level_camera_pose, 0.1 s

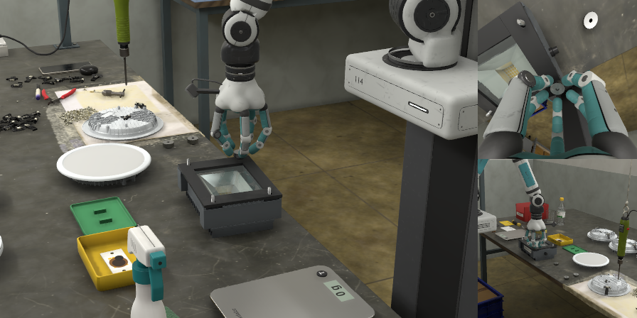R 2 619 1516, 0 100 0, 88 0 48, 33, tips 0 -25 147, 24 -8 147, 14 19 146, -14 19 146, -23 -7 146. Camera 716, 0 39 92, 100 0 0
R501655629500600500588500548033t500500500i500500500m500500500r500500500l500500500

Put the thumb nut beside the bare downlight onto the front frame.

R499651630500600501579500562033m500501500
